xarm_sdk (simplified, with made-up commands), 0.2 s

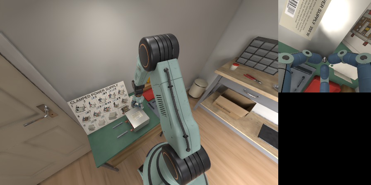R 426 -97 94, -1 0 -100, 100 0 -1, 14, tips 0 -15 133, 13 8 132, -13 7 133. Base. Camera 35 165 769, 56 -39 -73, -57 -82 0
arm.set_servo_cartesian([426.2, -97.3, 93.6, -179.5, 0.0, 90.0])
arm.set_gripper_position(86)
arm.move_thumb(0.0, -15.2, 132.8)
arm.move_index(13.3, 7.7, 132.5)
arm.move_middle(-13.1, 7.4, 132.6)
base.move(0.0, 0.0, 0.0)

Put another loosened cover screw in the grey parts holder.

arm.set_servo_cartesian([425.6, -98.1, 88.6, -179.6, 0.0, 90.0])
arm.set_gripper_position(85)
arm.move_thumb(0.0, -15.4, 132.9)
arm.move_index(13.4, 7.4, 132.0)
arm.move_middle(-13.6, 7.1, 132.8)
base.move(0.1, 0.0, 0.0)
